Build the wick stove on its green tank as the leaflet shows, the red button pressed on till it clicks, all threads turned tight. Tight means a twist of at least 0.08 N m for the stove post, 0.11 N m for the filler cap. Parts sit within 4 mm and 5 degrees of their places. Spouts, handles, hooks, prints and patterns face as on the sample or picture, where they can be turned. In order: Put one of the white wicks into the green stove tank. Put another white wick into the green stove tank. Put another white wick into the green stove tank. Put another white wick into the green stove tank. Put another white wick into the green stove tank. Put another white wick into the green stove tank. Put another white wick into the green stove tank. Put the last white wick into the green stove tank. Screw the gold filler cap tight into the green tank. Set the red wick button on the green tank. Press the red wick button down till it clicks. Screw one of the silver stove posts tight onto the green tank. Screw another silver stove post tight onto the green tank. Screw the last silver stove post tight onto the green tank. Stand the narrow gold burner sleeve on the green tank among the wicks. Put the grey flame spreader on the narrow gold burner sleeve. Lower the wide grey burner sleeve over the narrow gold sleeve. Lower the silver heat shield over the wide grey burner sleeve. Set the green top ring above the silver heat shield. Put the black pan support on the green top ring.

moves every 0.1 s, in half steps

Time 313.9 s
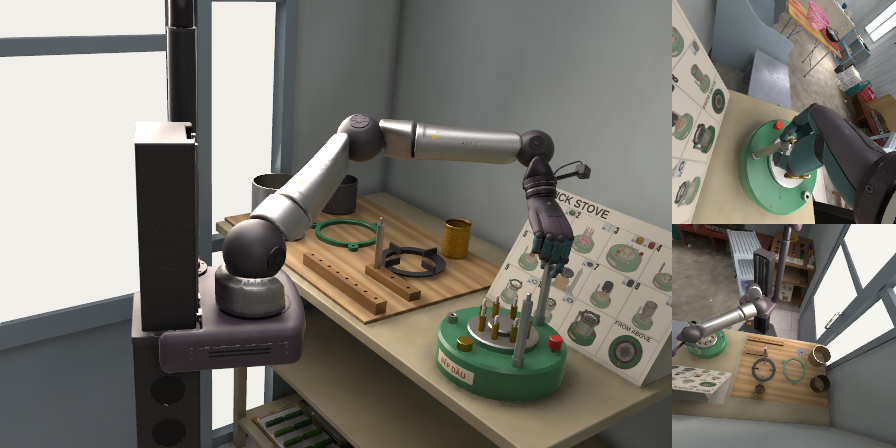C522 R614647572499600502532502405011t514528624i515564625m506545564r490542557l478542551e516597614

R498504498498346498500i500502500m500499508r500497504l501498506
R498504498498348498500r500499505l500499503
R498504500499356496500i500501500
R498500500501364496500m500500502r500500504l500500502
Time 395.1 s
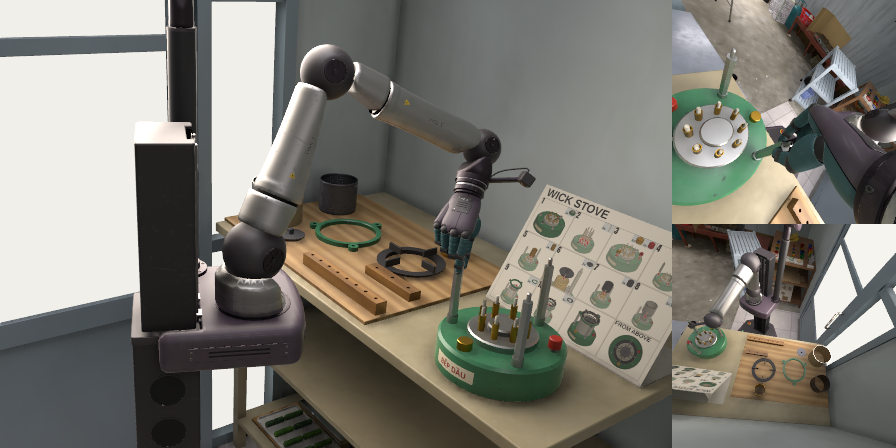C522 R570647570502600500455501410003t517533624i516558625m506545562r490543556l478541551e499561580

hold
R496500499
R498502498500500500500
hold
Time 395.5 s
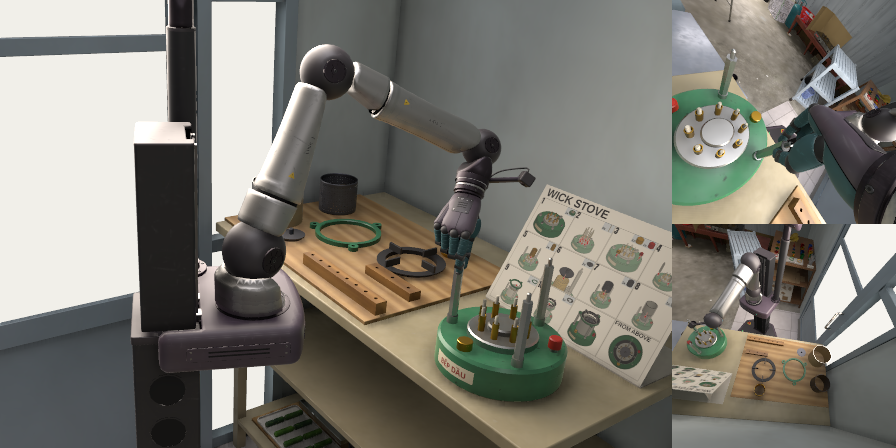C522 R570647570503600500455502411003t516533624i516558625m506545562r490543556l478541551e499561580

hold
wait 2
R498502498500500500500
hold
hold
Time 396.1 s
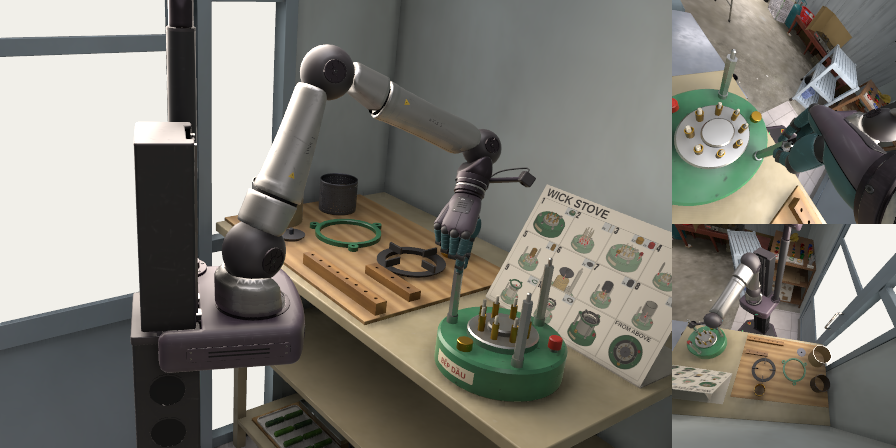C522 R570647570503600500455502411003t516533624i516558625m506545562r490543556l478541551e499561580

hold
R494500499500494502500t499511496i502487495
R492500500499488504500t500502499i500498499
R490500500499480504500t500498500i500502500
R492500500499466504500t500497500i500504500
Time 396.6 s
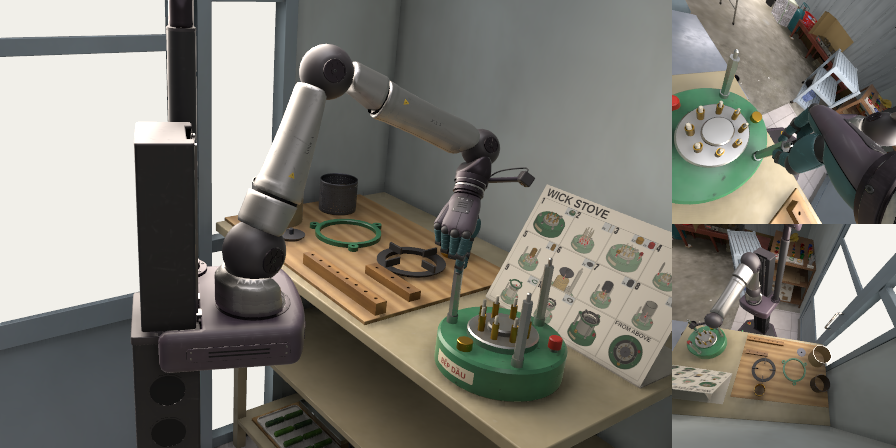C522 R570647570501600500459501409006t517531624i516559625m506545562r490543556l478541551e499560580

R494500499500432502500t498495500i499507500m500500502r500499501l500499501
R496500499500396500500t497495500i499508500m500497504r500499502l501497503
R498500498500370500500t498495500i499506500m500500505r500498506l500498505
R500500498500358500500t499499500i499502500m500498506r500499504
